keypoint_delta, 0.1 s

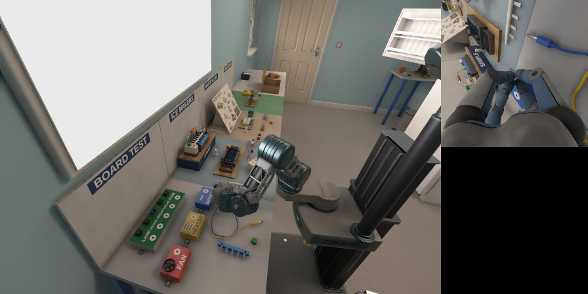R 19 759 711, -8 62 78, -69 54 -49, 5, tips 0 -10 158, 14 0 160, 0 14 160, -11 0 158. Base. Camera 824, 1 57 82, 100 -2 0

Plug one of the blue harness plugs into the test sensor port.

R502471512492529477497520480t500503498i489500495m500489495r505500497 B500500500
